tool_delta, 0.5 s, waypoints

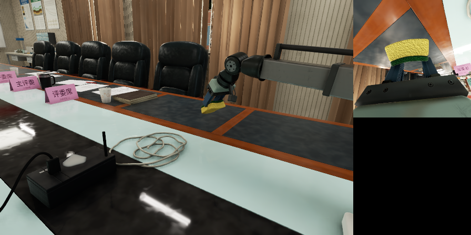R 149 235 874, -28 79 55, -89 0 -45, 43. Camera 359, 0 33 94, 100 -1 0

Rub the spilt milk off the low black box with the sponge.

R534608449491502490499
